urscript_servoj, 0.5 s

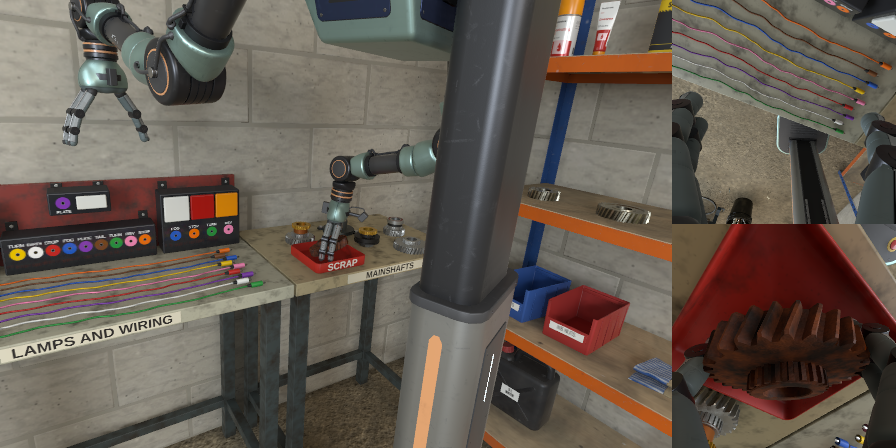R joints -11 9 88 14 -71 -116, 360 -278 33, 9 8 -99, -42 91 4, 95, tips 0 -57 146, 12 51 146, -12 59 147. L joints 42 -7 73 -5 -115 92, 608 186 339, 0 0 -100, 0 -100 0, 126, tips 0 75 145, 12 -74 147, -12 -74 147. Torso joints 918. Base. Camera -284 598 449, 56 -77 -30, -80 -60 6
servoj([-0.2005, 0.1610, 1.5297, 0.2470, -1.2387, -2.0306]) # right
rq_move(62) # right
set_thumb([0.000, -0.057, 0.146]) # right
set_index([0.012, 0.051, 0.146]) # right
set_middle([-0.012, 0.059, 0.147]) # right
servoj([0.7319, -0.1152, 1.2710, -0.0948, -2.0030, 1.6086]) # left
rq_move(0) # left
set_thumb([0.000, 0.075, 0.145]) # left
set_index([0.012, -0.074, 0.147]) # left
set_middle([-0.012, -0.074, 0.147]) # left
set_torso([0.918])
set_base([0.000, 0.000, 0.0000])

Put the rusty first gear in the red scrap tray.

servoj([-0.1759, 0.1508, 1.4710, 0.2339, -1.2228, -2.0392]) # right
rq_move(60) # right
set_thumb([0.000, -0.059, 0.146]) # right
set_index([0.012, 0.053, 0.146]) # right
set_middle([-0.012, 0.061, 0.147]) # right
servoj([0.7334, -0.1151, 1.2664, -0.0942, -2.0009, 1.6092]) # left
set_base([0.000, 0.000, 0.0003])
